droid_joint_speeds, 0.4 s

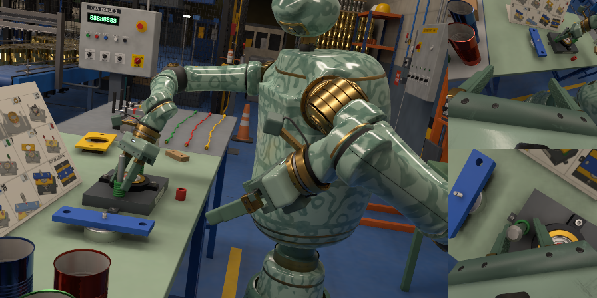R joints 90 21 -98 106 -146 81 39, 495 3 66, 38 22 -90, 50 -87 0, 44. L joints -39 49 73 119 -95 99 -67, 309 462 215, 59 -55 -59, -60 -79 14, 110. Torso joints 322. Base. Camera 466 1118 470, -19 -95 -25, -98 16 13

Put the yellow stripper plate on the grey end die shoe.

[0.17, 0.15, 0.06, 0.32, 0.06, 0.20, 0.07, 0.55, 0.00, 0.00, 0.00, 0.00, 0.00, 0.00, 0.00, 0.00, 0.000, 0.000, 0.000, 0.000]
